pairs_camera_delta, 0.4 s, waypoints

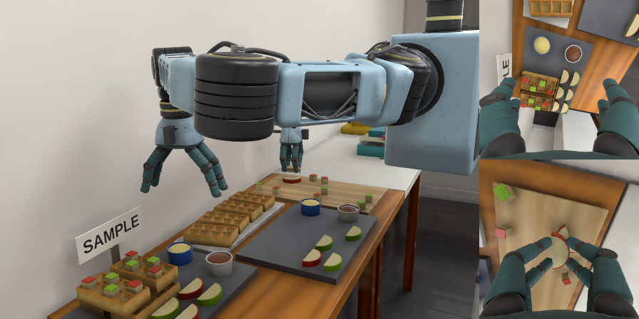R 166 22 1393, 4 96 28, 33 -28 90, 18, tips 19 -17 130, 19 18 131, -19 18 130, -19 -17 130. L -105 50 819, 5 96 28, 96 4 -29, 112, tips 19 71 128, 19 -71 128, -19 -71 128, -19 71 128. Base. Camera 1331, -4 -96 -28

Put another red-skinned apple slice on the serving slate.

R: position x=+19 y=+22 z=-125 rotation rx=+0.8 ry=+32.4 rz=+9.1 grip=-15 thumb thumb_x=+0 thumb_y=+5 thumb_z=-1 index index_x=+0 index_y=-7 index_z=-3 middle middle_x=+0 middle_y=-7 middle_z=-2 ring ring_x=+0 ring_y=+7 ring_z=-3 | L: position x=+0 y=+0 z=+0 rotation rx=+0.0 ry=-0.2 rz=-0.1 thumb thumb_x=+0 thumb_y=+0 thumb_z=+0 index index_x=+0 index_y=+0 index_z=+1 middle middle_x=+0 middle_y=+0 middle_z=+1 ring ring_x=+0 ring_y=+0 ring_z=+0 | base forward=+1 left=+1 turn_left=+0.0
